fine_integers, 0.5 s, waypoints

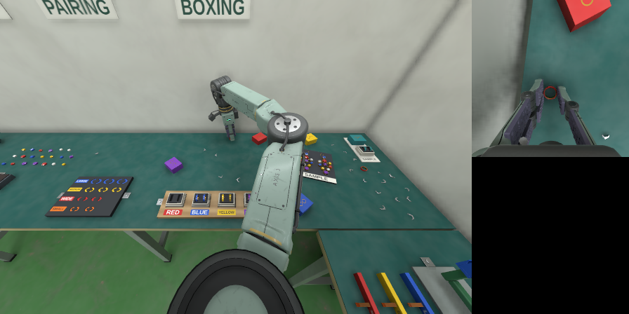R 876 20 21, 3 -14 -99, -98 -18 0, 23. Base. Head 0 45. Camera 237 0 506, 71 0 -71, 0 -100 0
87550,1995,2125,23345,-19553,1686,2318,0,0,0,-16,7852

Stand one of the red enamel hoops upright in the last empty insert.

84816,2808,7192,24464,-18341,1520,2132,-13,2,0,-9,7843
